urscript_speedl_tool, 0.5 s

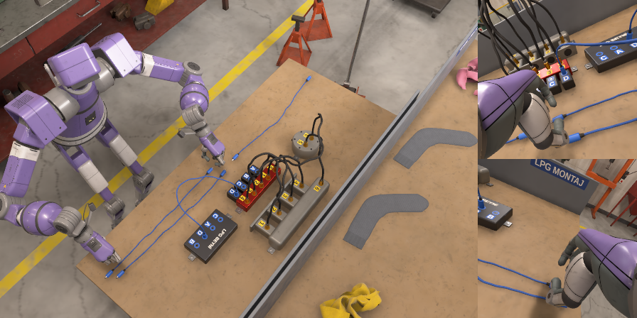R -475 1526 605, 14 98 13, 69 0 -72, 14, tips 17 27 106, 17 68 108, 6 43 74, -10 40 66. L -147 1559 996, -9 98 -15, -84 0 54, 14, tips 18 -27 106, 17 -67 108, 6 -44 74, -10 -40 66. Base. Camera 1639, -2 84 55, 100 3 0

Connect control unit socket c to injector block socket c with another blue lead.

speedl(in_tool([-0.108, 0.012, 0.033, 0.02, -0.35, -0.23]), a=5) # right
rq_move(219) # right
set_thumb([0.000, 0.000, 0.000]) # right
set_index([0.000, 0.000, 0.000]) # right
set_middle([0.000, 0.000, 0.000]) # right
set_ring([0.000, 0.000, 0.000]) # right
speedl(in_tool([-0.008, 0.018, -0.006, -0.02, -0.32, 0.19]), a=5) # left
rq_move(219) # left
set_thumb([0.000, 0.000, 0.000]) # left
set_index([0.000, 0.000, 0.000]) # left
set_middle([0.000, 0.000, 0.000]) # left
set_ring([0.000, 0.000, 0.000]) # left
set_base([0.000, 0.000, 0.000])
